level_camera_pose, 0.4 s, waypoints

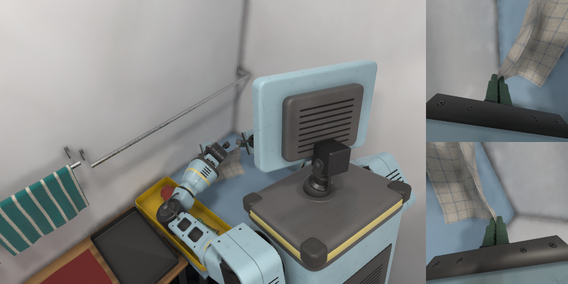R 165 945 955, -36 74 57, -32 -67 67, 2. L -25 943 873, -27 74 62, 30 68 -67, 2. Base. Camera 1099, 2 70 72, 100 -2 0
R541736489464574557468433567002 L494736468473574562530568433002 B500500500

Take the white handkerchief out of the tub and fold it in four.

R535749501469582548465443574003 L488748481477582552533557425003
